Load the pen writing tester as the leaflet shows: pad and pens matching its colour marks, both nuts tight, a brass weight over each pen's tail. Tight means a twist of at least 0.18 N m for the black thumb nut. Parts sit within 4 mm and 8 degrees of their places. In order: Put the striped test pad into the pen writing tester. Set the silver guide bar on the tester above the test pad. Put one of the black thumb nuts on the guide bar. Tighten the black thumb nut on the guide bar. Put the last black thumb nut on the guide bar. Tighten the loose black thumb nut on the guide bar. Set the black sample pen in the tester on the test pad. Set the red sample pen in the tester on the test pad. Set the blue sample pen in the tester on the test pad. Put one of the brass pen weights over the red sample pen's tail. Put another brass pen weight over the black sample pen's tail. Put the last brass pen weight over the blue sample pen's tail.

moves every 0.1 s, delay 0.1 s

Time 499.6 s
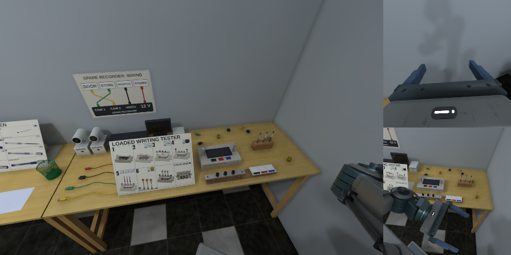C539 R631584279595530488486507401110e526529224

hold
B504500497
B515500491
B529500482
B542499473
B552498466
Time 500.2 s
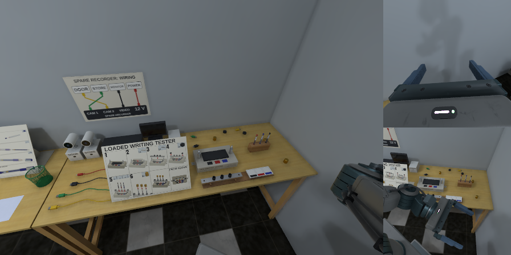C539 R631584279595530488486507401110e526529221

R501500500 B558498463
B560498463
B557498464
B551498468
B542499475
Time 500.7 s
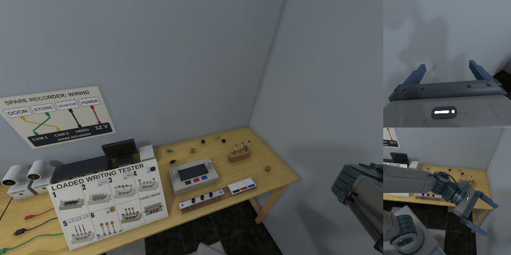C539 R631584279595530488486507401110e526529223

B530499483
R499500499 B515500492
hold
R499499498
hold
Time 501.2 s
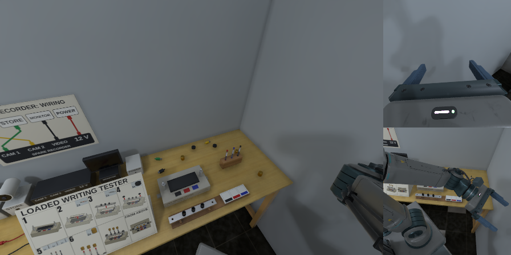C539 R631584279595530488486507401110e527529224

hold
hold
hold
hold
R500501501
R500502503502501501500
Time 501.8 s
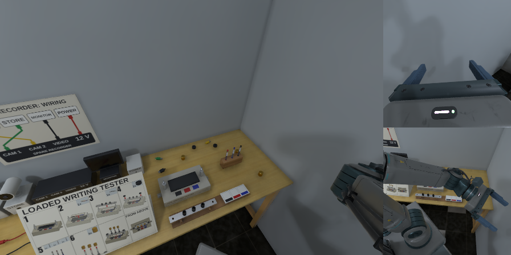C539 R631584279595530488486507401110e527529224

R501505507504502502500
R502508511505502502500
R502511514507503503500
R501513517509504504500
R501516520510505505500e513494523
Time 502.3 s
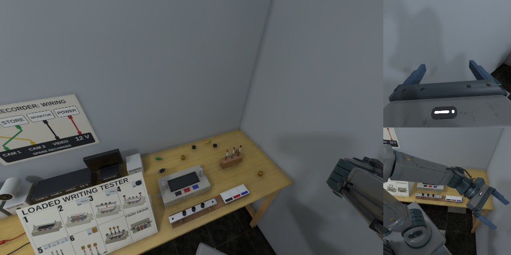C539 R632588286593535487480518404110e532526230

R501521523512506506500e515495527
R500525526513508507500e520495529
R498529527514509508500e524496531
R496534530516510508500e526497533
R494538532517512509500
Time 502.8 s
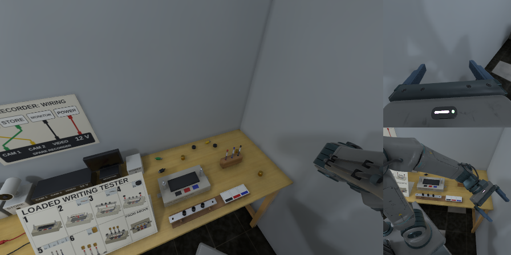C539 R632601298586549484464535414110e544524247

R491542532517514511500
R488546532517515512500
R484549532516517512500e535509537
R480551531516520513500e538513537
R476553530516523514500e538516536
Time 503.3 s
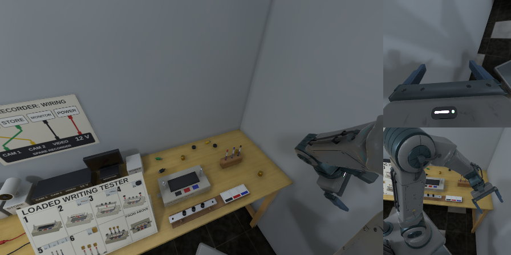C539 R624628317566572479430549448110e563528267

R471554529515524515500e538519535
R466553527513525515500e538523533
R462550525511527516500e538526531
R459547524509529516500e538529529
R457544523507530516500e537532527
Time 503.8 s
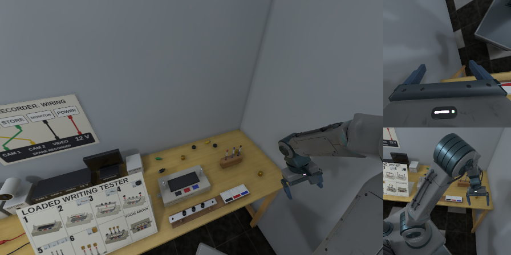C539 R605657333531591473405532501110e584541286

R455540522505530516500e535534524
R454534521502530516500e532534520
R455528519500530515500e530535518
R457523518498529515500e528535514
R459518517497527515500e526535512
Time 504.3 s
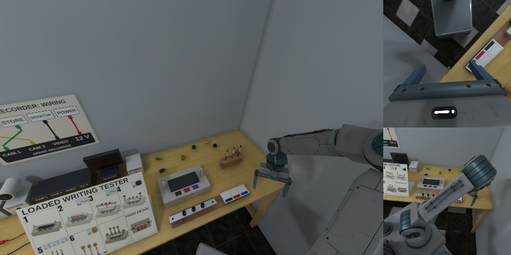C539 R583674343492595471414508550110e601561297

R461513517495525514500e523534510
R465509516494523513500e520532508
R469506514494521512500e518530506
R473503513494519511500e516526504
R478501512494516509500e513524503
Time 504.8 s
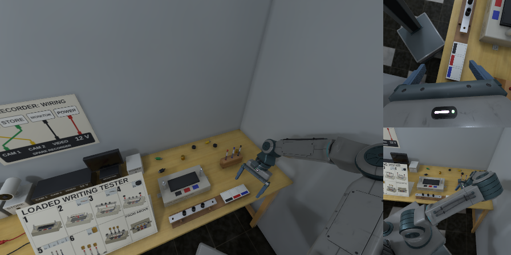C539 R562680353454585474447497585110e611577302

R482500510494513508500e510521503
R486500508495510507500e507516502
R490499506497508505500e506512501
R493499504498505503500
R497499502499502502500
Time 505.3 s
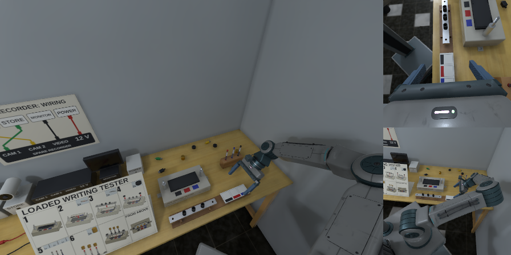C539 R555680357441577477463500593110e615585302

hold
hold
hold
R500505499500500500466
R500509499
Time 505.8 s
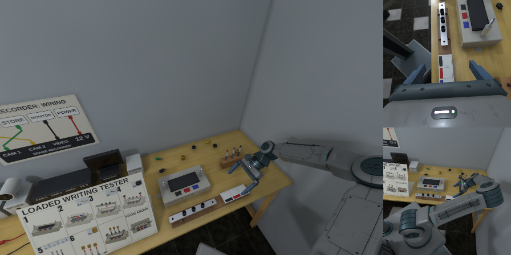C539 R555681357440576477463500593095e615586303

R500510498
R500509498
R500509498500500499500
R500510499
R500510499
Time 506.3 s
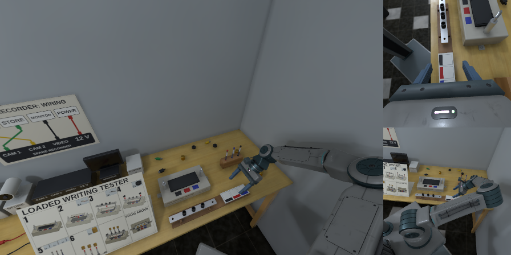C539 R555686356441577476463500593076e615589304

R501510498
R501510498
R500510498
R500509499
R500509498e503508500
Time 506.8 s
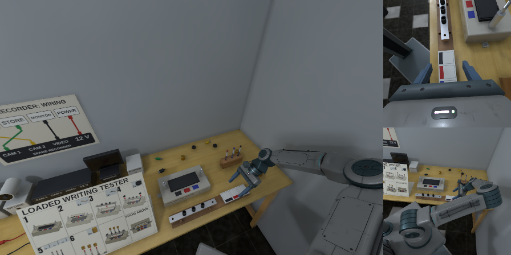C539 R555692355441577476463500593076e615592305

R500510498
R500510499
R499512499
R498515498
R497516499
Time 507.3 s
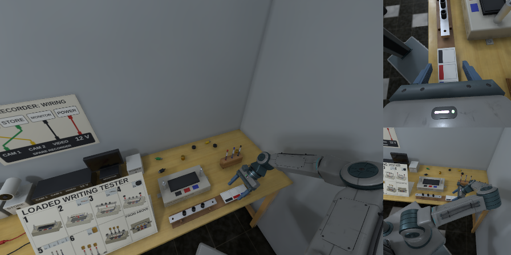C539 R555698354441577476463500593076e616596306

R497514500
R498509499
hold
hold
hold
R500500500500500500460
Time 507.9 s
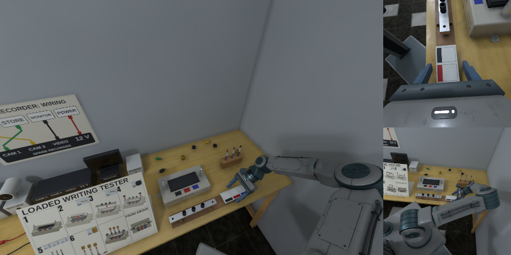C539 R554702354441577476463500593076e616599308

R500500500500500500460
R500500500500500500460
R500499500500500500490
R500497500500500500490
R500486500500500500490
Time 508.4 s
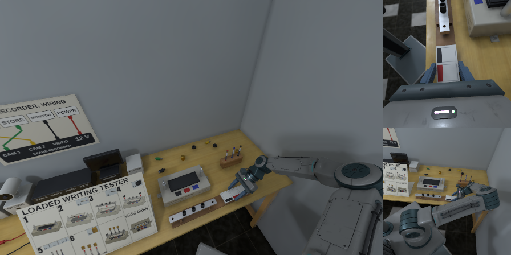C539 R554701354441577476463500593055e616599308

R500472500e501482492
R499458499e500473488
R496449500e497466487
R491446501e493465488
R485447502e490468491
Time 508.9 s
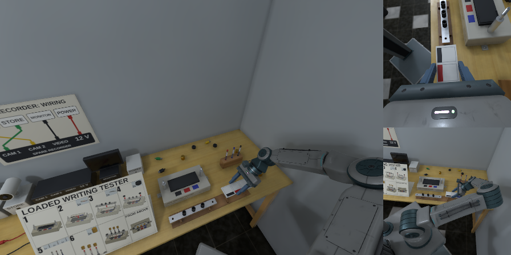C539 R553682355441577477464500593055e614583302

R475452504e486472496
R467457506e482476502
R459466507e479481508
R453475508e477487514
R448484509e475494519
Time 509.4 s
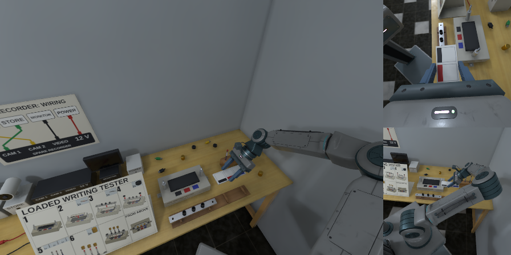C539 R533658358441577477463500593055e604571304

R446492510e474499522
R446498510e472503525
R447503510e470506526
R448510510e469510527
R449517510e469515527
